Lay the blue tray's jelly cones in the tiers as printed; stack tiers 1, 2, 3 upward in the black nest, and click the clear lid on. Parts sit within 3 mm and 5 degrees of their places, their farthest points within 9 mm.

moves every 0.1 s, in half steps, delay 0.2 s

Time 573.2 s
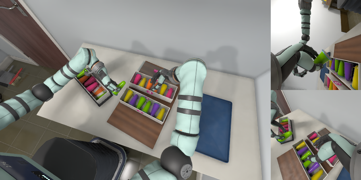C565 R508624319440573467498540591037t513514604i518564606m504565605e519606244 L473636319563577490470536588024t513479604i517443605m503443605e380633313

R458474527491502513500 L531474489515502493500e517470508
R474482515495502508500 L517484494508502495500e510480505
R485488507 L507490496504500495500e506490501
R493494500500500500500
L497496499502500499500
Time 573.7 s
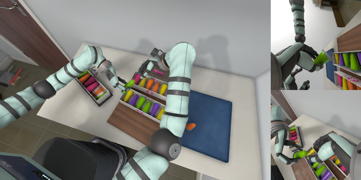C565 R498618326432563463495546589037t513514604i518564606m504565605e513602252 L481631317568573498475527593024t513479604i517443605m503443605e385627314

hold
hold
R494502494t500503500i500496500m500497500
R487506491503502501500i500497500m500499500
R479512485504504500500t500507499i500494499m500498499e510536482
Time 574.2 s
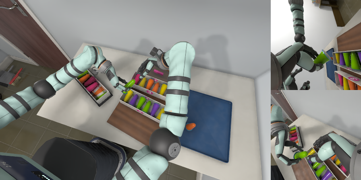C565 R498618326432563463495546589037t513515604i518564606m504564605e513602252 L481631317568573498475526593024t513479604i517443605m503443605e385626314

R472518478504506500500t499503500i500497500m500496500
R466524477t500503499i500496499m500498499
R465524479503502501500t500500501i501500500m500499500
R472520487t500501500i500499500
R480512491t500505499i500497499m500498500
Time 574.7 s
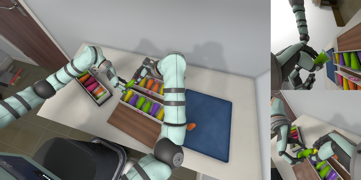C565 R491625321431565468498543590027t513520604i518558605m504560605e517612244 L481631317568573498475526593024t513479604i517443605m503443605e385627314

R487506494t500499500i500501500m500499500
Rt500499500
R496498498
hold
hold
R496496498t500502500i500498500m500498500
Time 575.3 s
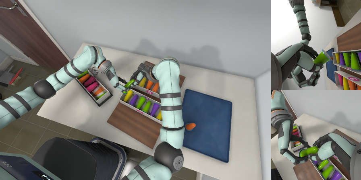C565 R488627320431565468498543590027t513520604i518559605m504559605e517615243 L481631317568573498475526593024t513479604i517443605m503443605e385627314

Rt500504500i500496500m500496500
Ri500496500
Rt500504500i500495500m500496500
Rt500501500i499500500m500496500
Rt500498500i500501500m500496500
Rt500503499i500497499m500501500
Rt500508498i500493498m500500499
